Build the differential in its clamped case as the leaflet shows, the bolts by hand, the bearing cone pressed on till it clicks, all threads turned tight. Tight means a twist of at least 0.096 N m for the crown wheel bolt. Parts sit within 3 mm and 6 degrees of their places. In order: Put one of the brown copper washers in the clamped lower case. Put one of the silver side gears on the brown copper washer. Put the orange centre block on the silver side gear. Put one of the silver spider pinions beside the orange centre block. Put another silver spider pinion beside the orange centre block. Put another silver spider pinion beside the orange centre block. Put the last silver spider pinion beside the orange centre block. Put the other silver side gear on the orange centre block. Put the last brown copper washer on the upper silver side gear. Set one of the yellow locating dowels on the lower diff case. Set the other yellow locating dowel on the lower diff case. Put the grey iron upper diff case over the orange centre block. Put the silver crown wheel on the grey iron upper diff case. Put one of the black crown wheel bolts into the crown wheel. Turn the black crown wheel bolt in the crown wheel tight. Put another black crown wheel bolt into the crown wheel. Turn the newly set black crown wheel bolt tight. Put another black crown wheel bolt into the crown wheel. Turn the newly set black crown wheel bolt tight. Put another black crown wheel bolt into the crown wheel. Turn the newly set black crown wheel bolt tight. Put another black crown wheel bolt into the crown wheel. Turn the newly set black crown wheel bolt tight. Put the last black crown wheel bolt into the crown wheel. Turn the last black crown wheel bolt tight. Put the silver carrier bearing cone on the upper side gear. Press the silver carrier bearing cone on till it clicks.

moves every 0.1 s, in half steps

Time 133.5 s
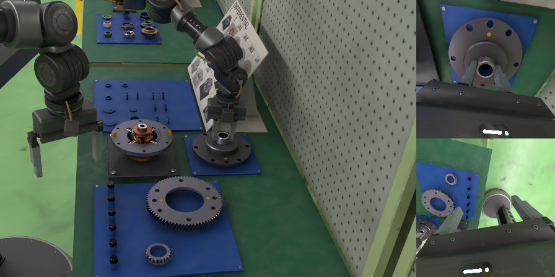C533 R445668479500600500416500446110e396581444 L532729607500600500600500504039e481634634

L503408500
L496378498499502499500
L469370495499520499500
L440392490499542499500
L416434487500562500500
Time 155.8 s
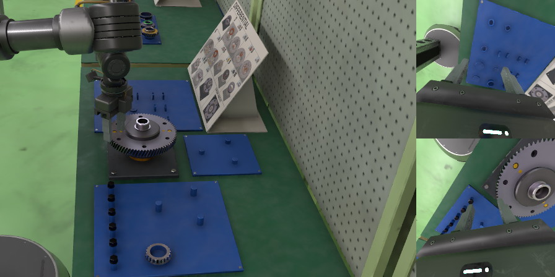C533 R456707568500600500538500593052e463608515 L438705679500600500598500520075e410614727

R499522445500426500500
R498532450500428500495
R498540456500428500500e498522467
R498546462500426500495
R499552469500428500500
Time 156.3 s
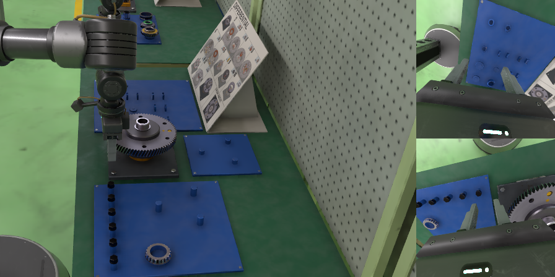C533 R455716555500600500474500597036e462613505 L438705678500600500598500520075e410614727

R500554473500432500500
R501546480500446500500
R501532486500462500500
R499516493499480499500
R499504499500492500497
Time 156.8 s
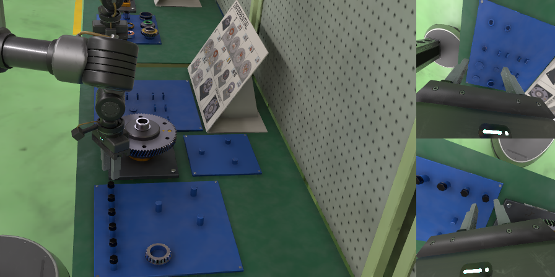C533 R455726551500600500437500578036e463621502 L438705678500600500598500520075e410614727

R499500501500498500497
R500500500501500499497
hold
hold
hold
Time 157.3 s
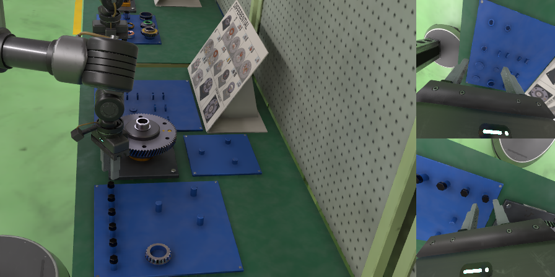C533 R455726551500600500436500577033e463621502 L438705679500600500598500520075e410614727

hold
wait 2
R500514500
R500530500
R500540500499502501500e500548494
R500538500
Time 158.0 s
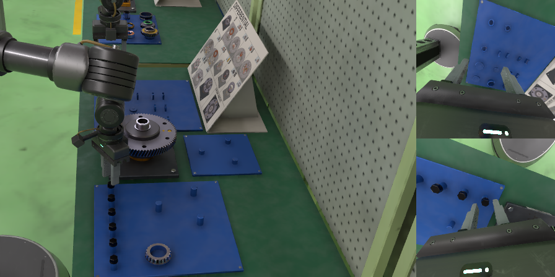C533 R455732551500600500437500578033e463626502 L438705679500600500598500520075e410614727

R500530500
R500518500
R500508500
hold
hold
R500500500501500499467
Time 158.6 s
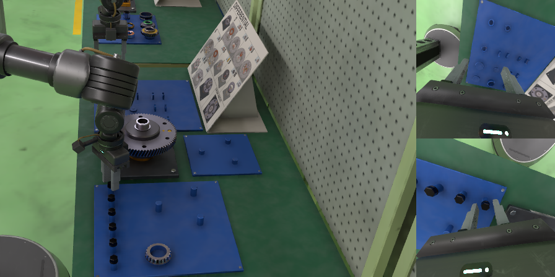C533 R455735551500600499437500578033e463631502 L438705679500600500598500520075e410614727

hold
hold
hold
hold
hold
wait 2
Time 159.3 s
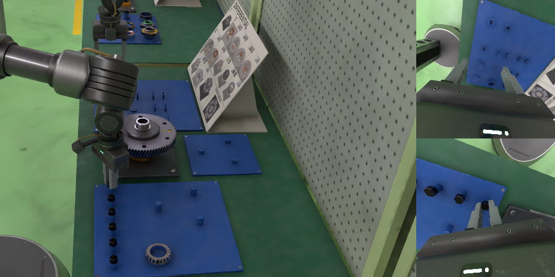C533 R455735551500600500437500578016e463631501 L438705679500600500598500520075e410614727

R500482500
R500462500
R500440500
R497426500
R500402500
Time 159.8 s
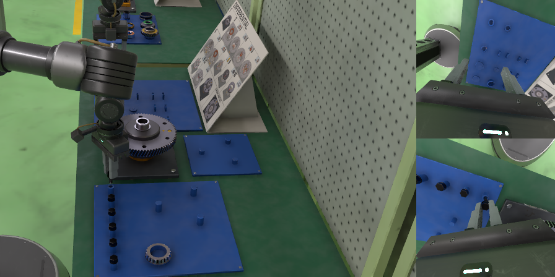C533 R455725551501600500437500578016e462623500 L438705678500600500598500520075e410614727

R501384501499496501500e486406494
R507392510499478501500e486410502
R514416522499454501500e489430515
R522454531499436501500e498464528
R528482537500426500500e504480534
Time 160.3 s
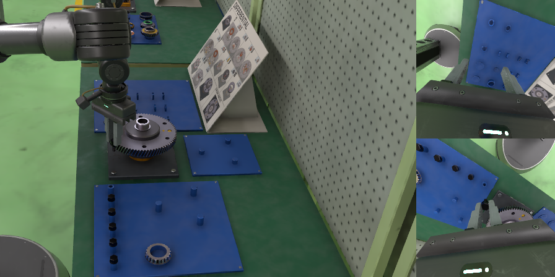C533 R458702555500600500418500557016e460604501 L438705678500600500598500520075e410614727

R529498538500422500500
R529500538500420500500
R529500538500420500500
R528500540500420500500
R526500538500420500500
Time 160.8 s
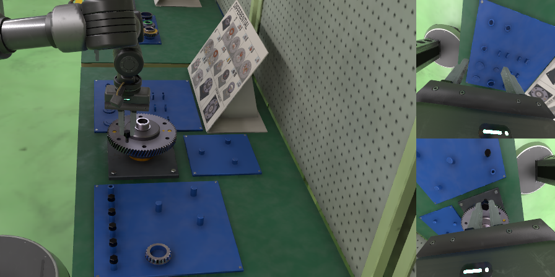C533 R465702565500600499400500490016e461603511 L438705678500600500598500520075e410614727

R528500537500422500500e503490540
R526500535501426499500e502490538
R525500534501430499500e501490537
R521500529500438500500
R520502525500444500500
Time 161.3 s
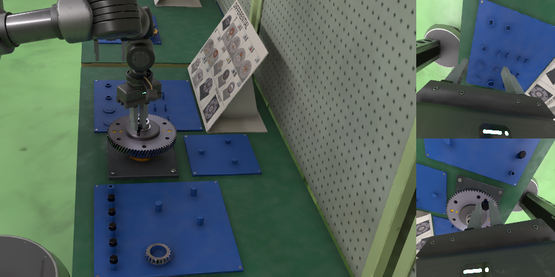C533 R472702573500600500426500433016e462601521 L438705679500600500598500520075e410614727

R517512525500448500500
R517526522500450500500
R512540516500466500500
R505550506
R500542500
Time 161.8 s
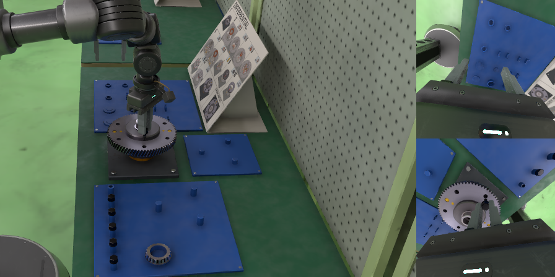C533 R475709578500600499452499412016e463606528 L438705679500600500598500520075e410614727

R499528499
R499512499
hold
hold
R500500500
hold
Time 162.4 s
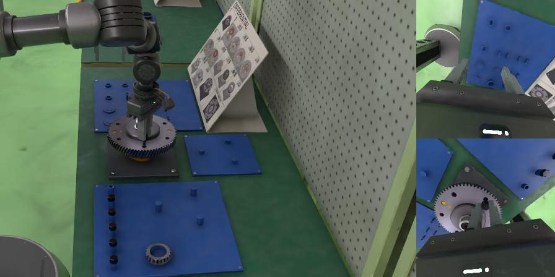C533 R475713578500600500452500412016e464609528 L438705679500600500598500520075e410614727

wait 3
R499502499
R499512499
R499522499
R500526500
R500524500
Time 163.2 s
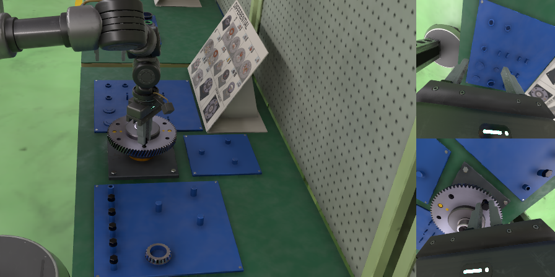C533 R475717578500600500452500412016e465612529 L438705678500600500598500520075e410614727

R500516500
R499506499
hold
hold
R499504499500550500504
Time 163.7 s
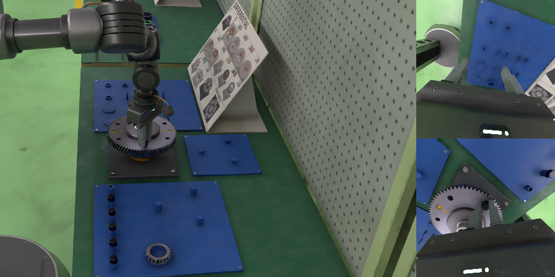C533 R475718578501600500452500412016e465613529 L438705679500600500598500520075e410614727

R499504499500600500500
R499504499501626501500
R499504499501628501500e503528489
R499504499500628500500
R499504499500628500500
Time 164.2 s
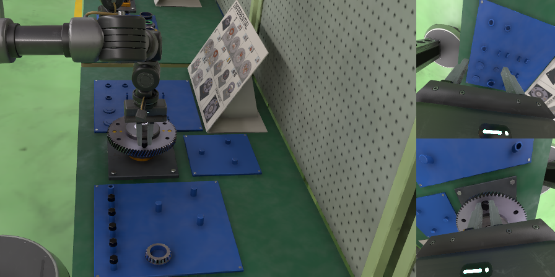C533 R475718578501600500400501492016e466619526 L438705678500600500598500520075e410614727

R499504499500630500500
R499504499500630500500
R499504499501628501500e500524492 Le499500501
R499504499501628501500e499510496
R499504499500630500500e500502500
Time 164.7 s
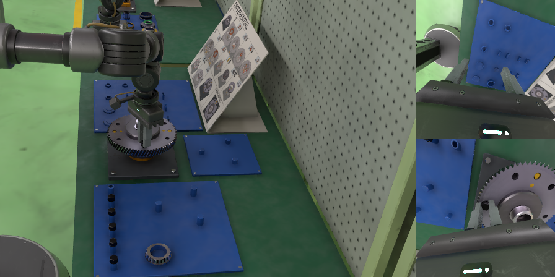C533 R475719578500600500450500587016e466624523 L438705679500600500598500520075e410614727

R499504499500630500500
R499504499500628500500e501502501 Le499500501
R499504499500628500500
R499504499500628500500e500496503 Le500502500
R499504499500628500500
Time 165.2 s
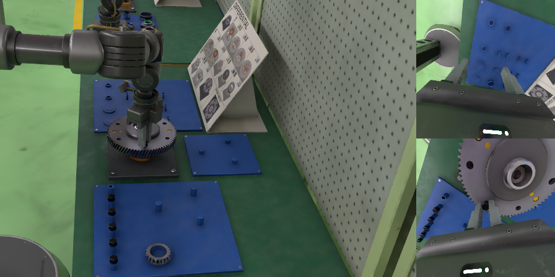C533 R475719578500600500557500582016e466625523 L438705679500600500598500520075e410614727

R499504499500628500500e500496503
R499504499500630500500e500500500 Le500500500
R499504499500628500500e500500500
R499504499500628500500e500502500
R499504499500628500500e500506500
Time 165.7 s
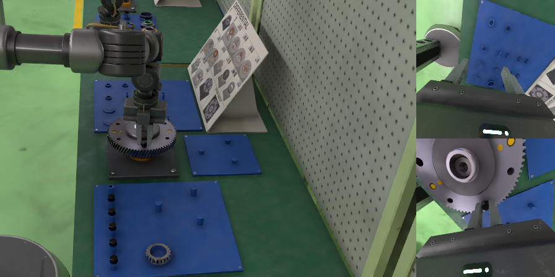C533 R475719578500600500599500484016e466624524 L438705679500600500598500520075e410615727

R499504499500624500500e501500499
R499504499500606500500
R499504499500580500500e502506496
R499504499500550500500
R499504499500526500511
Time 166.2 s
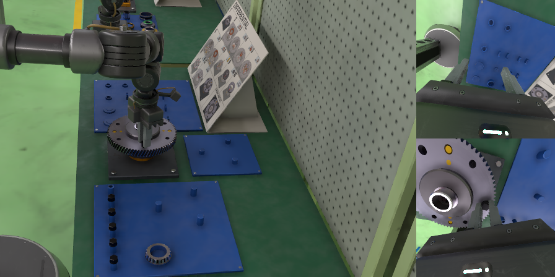C533 R475719578500600500556499417016e466625524 L438705679500600500598500520075e410614727

R499504499500510500500
hold
hold
hold
hold
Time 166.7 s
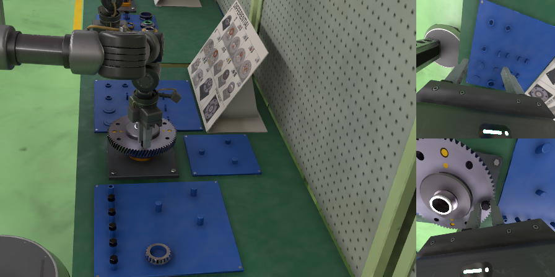C533 R475719578500600499552500415027e466626523 L438705679500600500598500520075e410614727

R500500500500492500500
R500498500500450500500
R500498500500404500500e500478506
R500498500500378500500
R499500501500374500500
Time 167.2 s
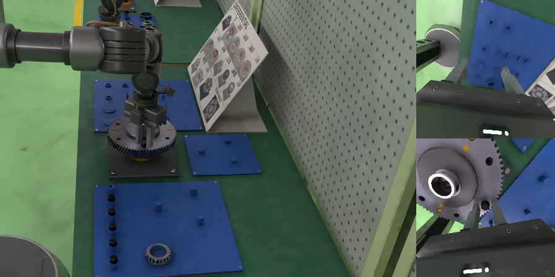C533 R475719578500600500590500455027e466623525 L438705679500600500598500520075e410614727

R500500500500374500500e498472513
R500500500501374501500
R500498500500372500500
R500500500500374500500e496470514
R500500500500372500500
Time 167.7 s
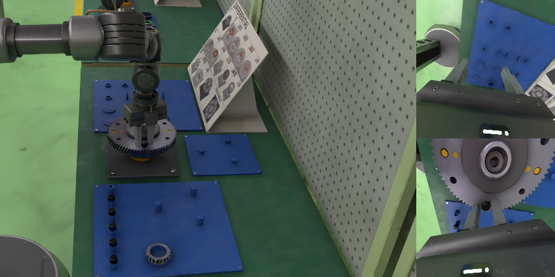C533 R475719578500600500579500561027e465616528 L438705678500600500598500520075e410614727

R500500500500372500500
R499498499500374500500
R500498500500374500500e498488504
R500500500500372500500e500498500
R500502500500372500500e500500500
